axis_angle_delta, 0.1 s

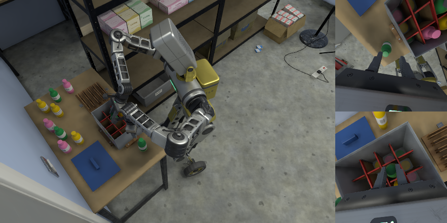R 465 -67 132, 53 4 -85, 7 -100 0, 25. L 381 120 190, 0 0 -100, -48 -88 0, 47. Base. Camera 423 713 1295, -19 -49 -85, -92 38 -2

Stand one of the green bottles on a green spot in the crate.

right position: -0.1 -0.1 -0.5; gripper: 2.0
left position: 0.0 0.0 0.0
base: 0.0 0.0 0.0
